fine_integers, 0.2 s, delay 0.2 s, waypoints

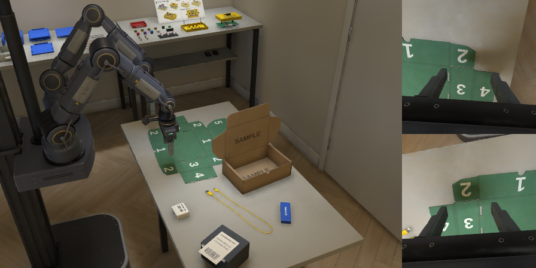R 475 -197 121, -1 6 -100, 1 100 6, 75. L 473 134 122, -1 -5 -100, 0 100 -5, 75. Base. Camera 194 -1553 1085, 25 80 -55, 95 -31 -2
47480,-19703,12086,-121,-31336,-924,7500,47272,13352,12249,-55,-31327,744,7500,0,0,0

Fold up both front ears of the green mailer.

47574,-20777,9504,-120,-31368,-891,7500,47751,11666,9523,-44,-31418,840,7500,5,7,0
